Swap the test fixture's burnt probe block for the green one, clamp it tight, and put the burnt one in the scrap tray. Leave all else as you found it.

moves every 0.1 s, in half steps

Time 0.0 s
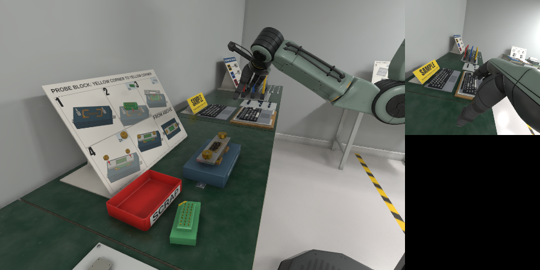C524 R540541453475587544552474581115t519487648i527625649m505626650r484626645e618531374

hold
Rm500498500
Ri497500500m500477498r500488501
Ri495500500m501448482r500451492
Ri493500499m502436455r502430465
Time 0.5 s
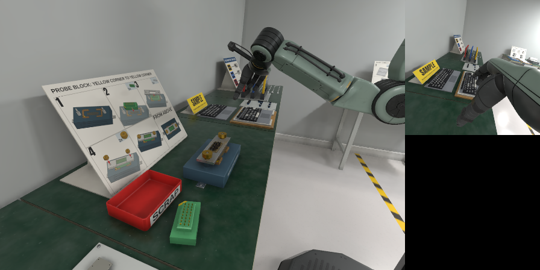C524 R540541453475587544552474581098t519487648i523624649m506585640r483591643e618531374

Rm502454450r503441438
Rm502480465r504473445
Rm501496486
Rm500498492r500500491
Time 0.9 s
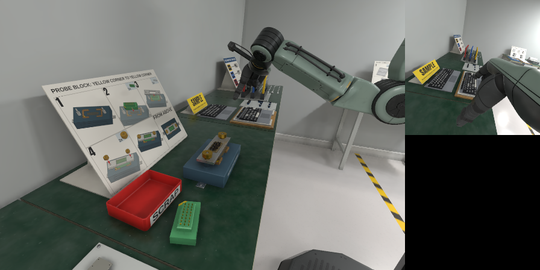C524 R540541453475587544552474581081t520487647i520621650m508553595r487548581e618531374

Ri500501500m500500494
R498494493499492498500t500503501i500497500
R493484481496482493500t500507501i500494500
R486486469495474488500t500510501i500491500
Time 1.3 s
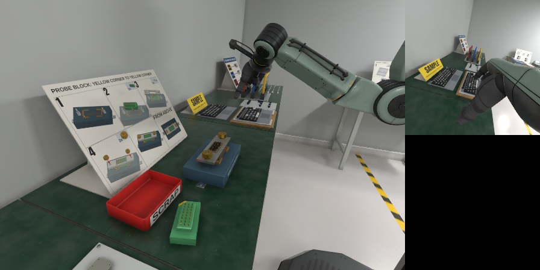C524 R539539451475588540543474586073t520492649i520616650m508553590r487548580e619531373

R483494459495470488500t500511500i500490500
R480502454493468488500t500510500i500490500
R481508453494466486500t500510500i500490500
R481510453494466486500t500510500i500490500
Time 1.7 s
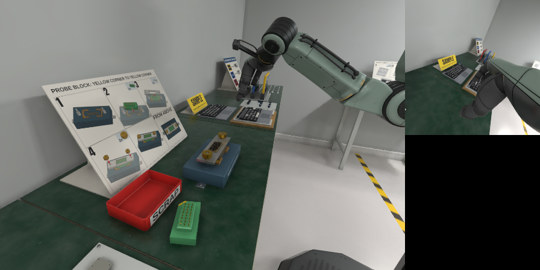C524 R535540440476593530518474595053t520505649i520603650m508553590r487548580e622532371

R480512454493466488500t500511500i500490500
R481514457493466488500t500511500i500495500
R482516455494466486500t500499500i500499500
R480516454493468488500t500512499i501485498m500500498r500500498
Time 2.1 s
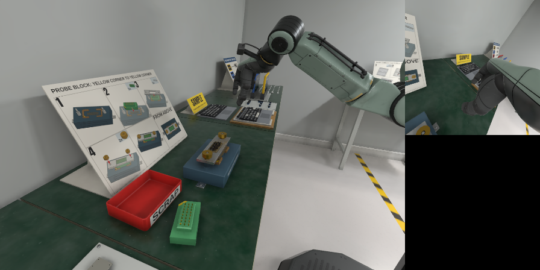C524 R531543429480596520490478597041t520514649i520596650m508553589r487548580e625532370

R480516456493468488500t499500500i500498500m500499500r499500500
R480518456491466487500t499503500m500500501r500500501
R481520457491466487500t500499500i499507501m500500501r500500501
R481522457493466488500
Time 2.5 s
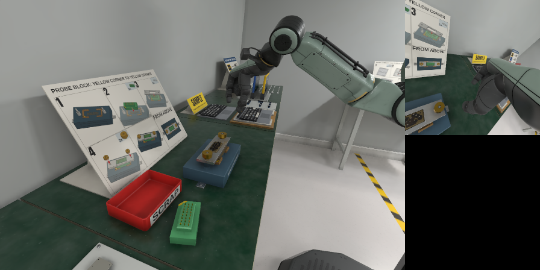C524 R526547419486599510464486592036t519518649i520594650m508552590r487548580e625532370

R481524457494466486500
R481526459494468486500
R480528461493468488500
R483530466493468488500
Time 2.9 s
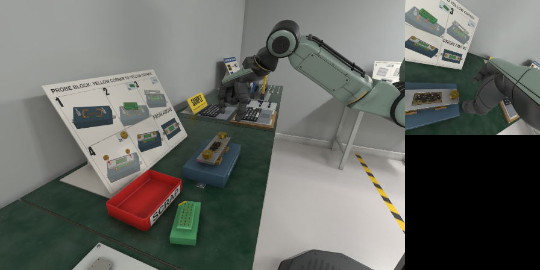C524 R523554410495600503441495581035t520519649i520594650m508552590r487548580e624532370

R487532473493470489500
R492526485494480492500
R497512495497492497500
hold
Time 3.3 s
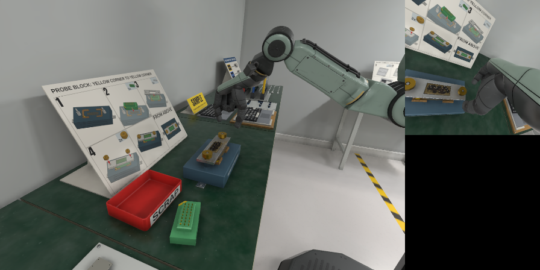C524 R521558407500600500431500573035t520519649i520594650m508552590r487548580e623532370

hold
R498512501t500503500i500498500
R491524503t500506500i500495500
R489528503i500494500
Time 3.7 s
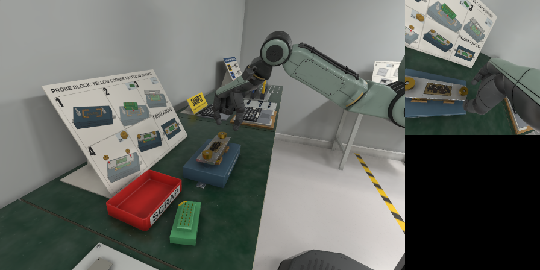C524 R520561408500600500431500573030t520522649i520591650m508552589r487548580e623532370

R489526503t500504500i500494500
R489526501t500503500i500494500
R491524502t500503500i500494500
R493522502t500503500i500494500
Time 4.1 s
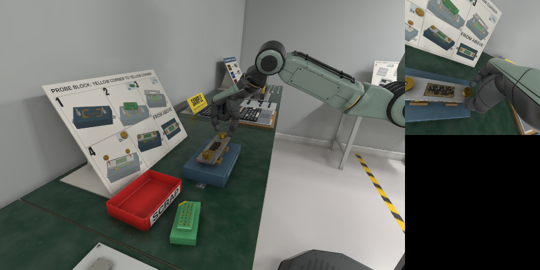C524 R518567408500600500431500573023t520526649i520584650m508552589r487548580e623532370

R493520502t500504500i501494500
R496516501t500504500i501494500
R498510499t500504500i501494500
R500506500500498500500t499504500i500494500
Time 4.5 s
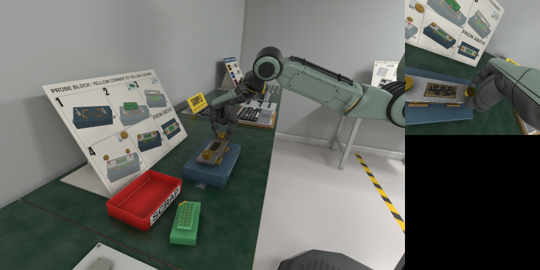C524 R517570408500600500431500573015t520531649i521577650m508552589r487548580e623532371

R502502501t499504500i500494500
R502502501500500500500t500499500i501493500
Rt500504499i501494498
R502502499500496500500t501514497i502486495m500500497r500500497
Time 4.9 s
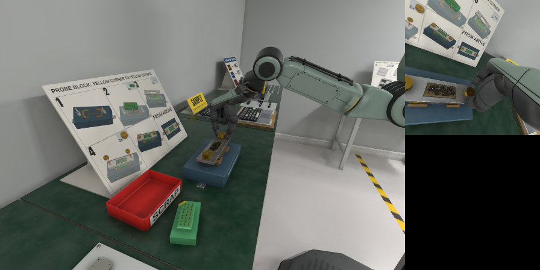C524 R517570408500600500431500572013t520531649i521574651m508552589r487548580e623532370

R502502499500474500500t502523494i503479492m500500496r500500496
R502502499500450500500t502523493i504477491
R502502501500442500500t501523493i504476491m500500496r500500497
R500502500500440500500m500500496r500500497
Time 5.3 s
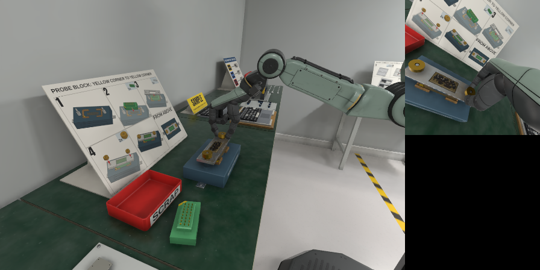C524 R517570408500600500410500544010t521534648i521574650m508553584r487548575e625532371

R502502501500440500500m500500496r500500497
R502502501500440500500m500500496r500501497
R502500501500444500500m500500496r500501497
R502500501498464499500
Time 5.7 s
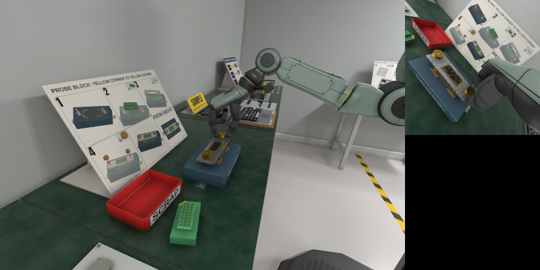C524 R517570408499600500400499503010t520534648i521574650m508553579r487549571e623532373

Rm500500497r500501497
hold
Rm500501498r500501498
R504500501t500516496i503481494r500501499
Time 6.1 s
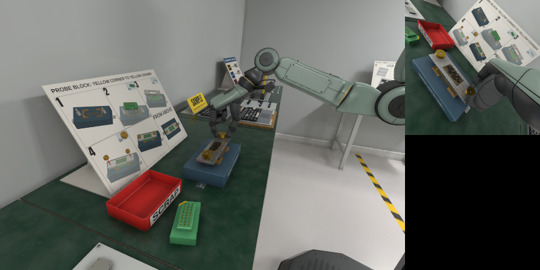C524 R517570408499600500400499501011t520534648i521574650m508553577r487551568e622532374

R508498500t500506499i501494499m500500501r500500501
R515496498t500499500i500500499
R521496498i500499499
R526498497t500497500i500497499
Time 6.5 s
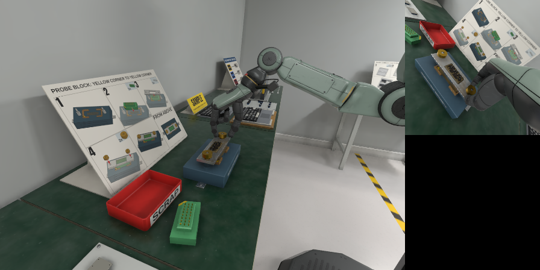C524 R519569408499600500400499501016t520534648i519585652m508553578r487550569e624532373

R527500487t500497500i501494499
R528500475t500496500i501491498
R533502474501498498500t500493500i501491497m500499503r500499503
R539502482t500491501i501492497m500499507r500499506
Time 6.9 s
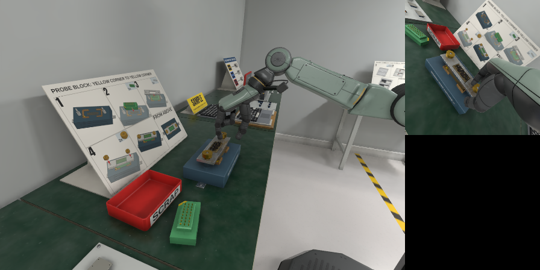C524 R524570403499600500400499500022t520528648i520587651m508552579r487550571e629532370

R537500501t500489500i501497497m500500507r500499507
R531498515t500493500i500503498m500500507r500499506
R520500523t500497500i500505500m500500505r500499504
R510502528t500501500i499504501m500500504
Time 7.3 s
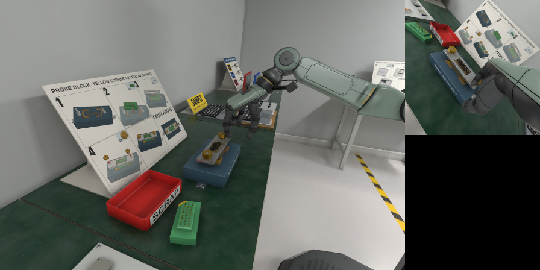C524 R531569406499600500400499500030t520520649i521587648m508552588r487548578e633532368

R501502534i499505502
R492500535r500500501
R481500530i498507501
R473502519i498507501
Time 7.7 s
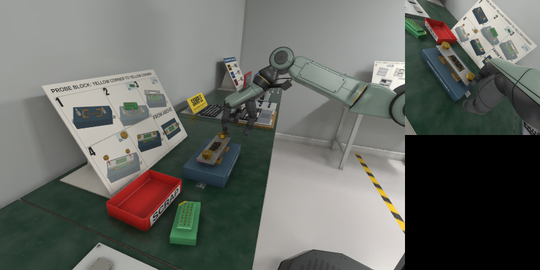C524 R529569412499600500400499500029t520521648i520588650m508552589r487548580e629532370

R472502502i498508501
R473500486
R479500473
R487500465i500502500
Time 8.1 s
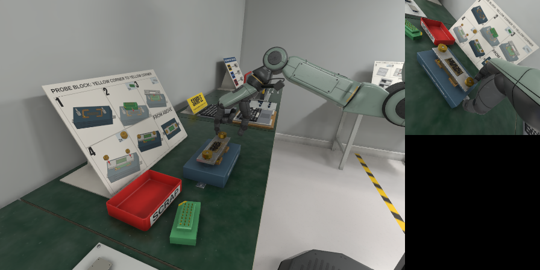C524 R524569410500600500400500501035t520521648i518599651m508552589r487548580e626532372

R498500458i501497500
R510500459i502493499
R520500468i502489499
R526500483i502487499
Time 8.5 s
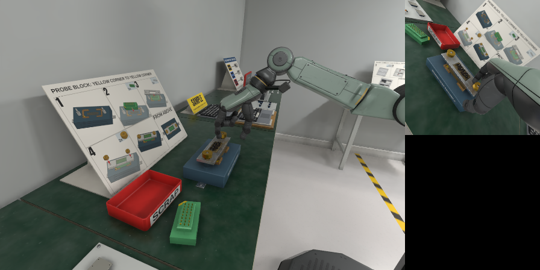C524 R526569403499600500400499500035t520521648i519598650m508552589r487548580e630532370

R528502498i501487499
R526502512i501489499
R518500524i500493500
R509500532i500499500
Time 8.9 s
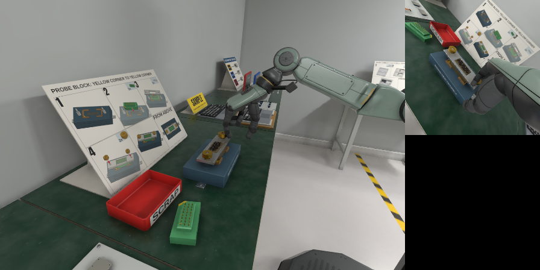C524 R531569406499600500400499500028t520522648i521585649m508552589r487548580e633532368

R501500534i499504501
R492500533i499507501
R482500526i498507501
R475500515i498508500
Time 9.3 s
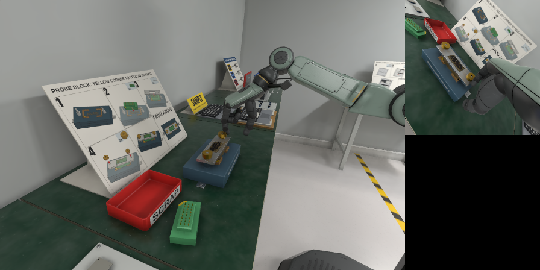C524 R529569412499600500400499500028t520522648i520586650m508552589r487548580e629532370

R472502502i498509500
R474502488
R481500473i500507501
R488500463i500504501
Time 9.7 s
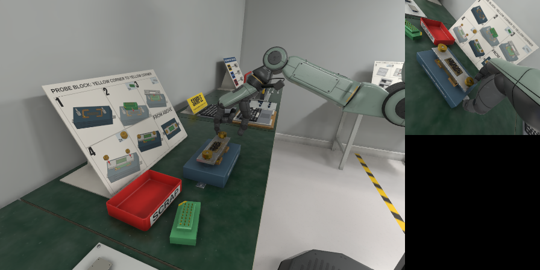C524 R524569411500600500400500501035t520522648i518599650m508552589r487548580e626532372

R498502458i501499500
R510502459i502493500
R520500468i502490500
R527500481i502487500
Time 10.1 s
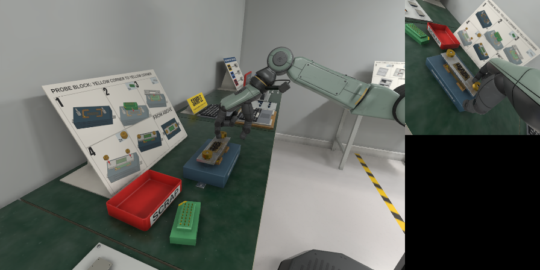C524 R526569403499600500400499500035t520521648i519600650m508552589r487548580e630532370

R528502496i501486499
R526502512i501487499
R520500525i500492499
R511500533
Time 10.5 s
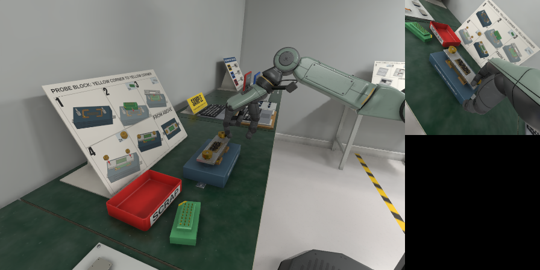C524 R531569406499600500400499500028t520522648i521585649m508552589r487548580e633532368

R501500534i499501500
R492500533i499505501
R482500526i499507501
R477500514i499507501
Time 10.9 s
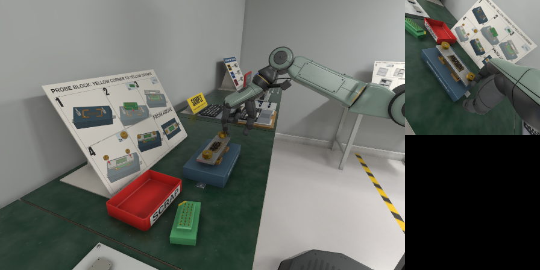C524 R529569412499600500400499500028t520522648i520585650m508552589r487548580e629532370

R475502501i499508500
R474502488i499509500
R479502473i499508500
R486500463
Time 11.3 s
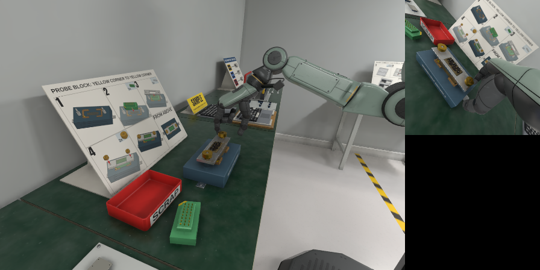C524 R524569411500600500400500501034t520522648i518598650m508552589r487548580e626532372

R498500456
R511500457i501495500
R520502466i502491500
R527502481i502488500
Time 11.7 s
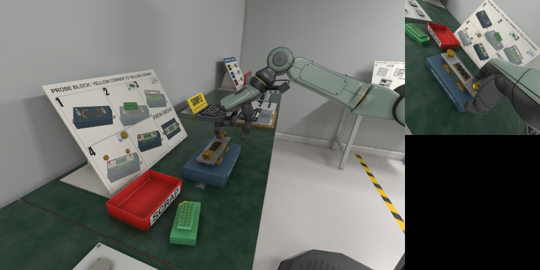C524 R525569403499600500400499500035t520521648i519600650m508552589r487548580e630532370

R528500498i502487500
R526500512i501488500
R520502523i500491500
R513502533
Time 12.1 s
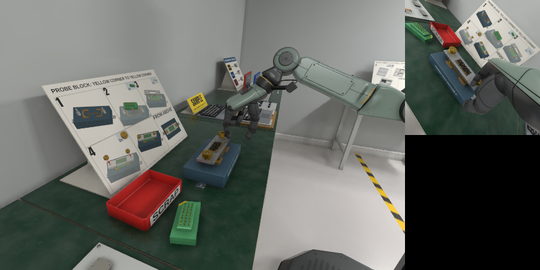C524 R530569405499600500400499500028t520522648i521585650m508552589r487548580e633532368

R502500536i498500500
R492500535i498503500
R484502526i498506500
R477502516i498507500
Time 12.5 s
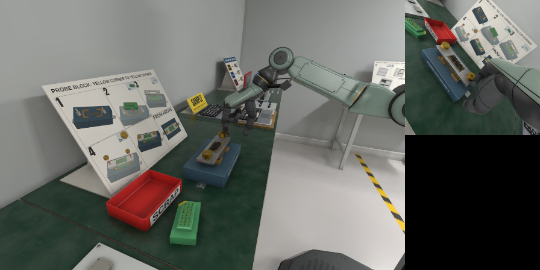C524 R529569412499600500400499500028t520522648i520585650m508552589r487548580e629532370

R475500501i499507500
R474500488i499508500
R480500475i499508500
R485500464
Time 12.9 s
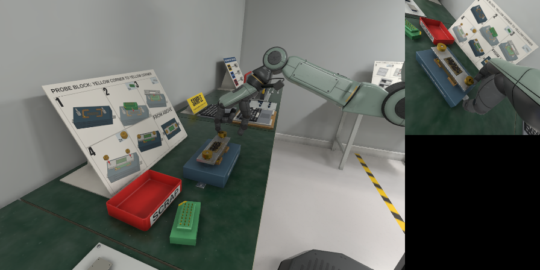C524 R524569411500600500400500501033t520522648i518596650m508552589r487548580e626532372

R493500467i500502500
R500500479
R504500493i501493500
Ri502491500
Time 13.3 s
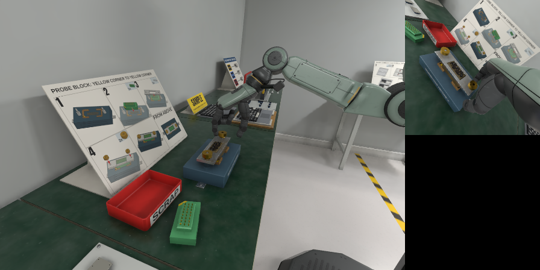C524 R523569408499600500400499501035t520521648i518600650m508552589r487548580e626532372

Ri502489500
Ri502487500
R506502493i502486500
R509502484i502485500
